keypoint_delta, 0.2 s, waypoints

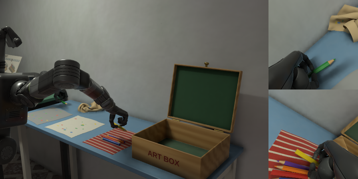R -83 548 1353, 0 100 0, 84 0 54, 2, tips 17 34 106, 19 57 107, 7 45 65, -10 42 57, -22 42 52. L -527 581 1944, 0 100 0, -72 0 -70, 2, tips 18 -34 107, 19 -56 108, 6 -44 64, -10 -42 57, -22 -41 52. Base. Camera 615, 0 25 97, 100 1 0

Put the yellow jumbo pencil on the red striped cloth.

R485503501504501500493501499t500502498i500497498m500500500r500499500l501499501 L500500500503500503497500497t500496498i501505497m500500500r500501501l501501501
